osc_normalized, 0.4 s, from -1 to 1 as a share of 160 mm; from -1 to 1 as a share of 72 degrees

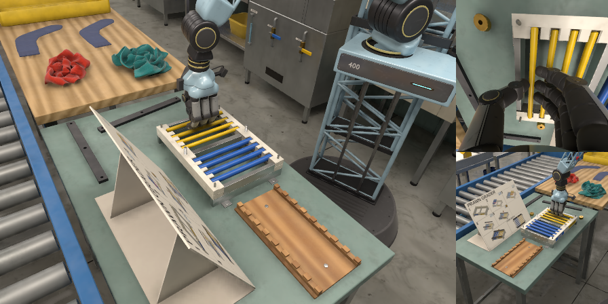R 566 -384 833, -2 -8 -100, 33 94 -8, 8, tips 0 -17 176, 30 14 178, 0 14 178, -30 14 178. Base. Camera 1230 182 1415, -65 -43 -63, -59 81 5

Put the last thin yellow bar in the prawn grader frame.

[0.000, 0.000, 0.000, 0.000, 0.000, 0.000, 0.85, 0.000, -0.029, 0.008, 0.000, 0.026, 0.003, 0.000, 0.019, 0.002, 0.000, 0.028, 0.006, 0.000, 0.000, 0.000]
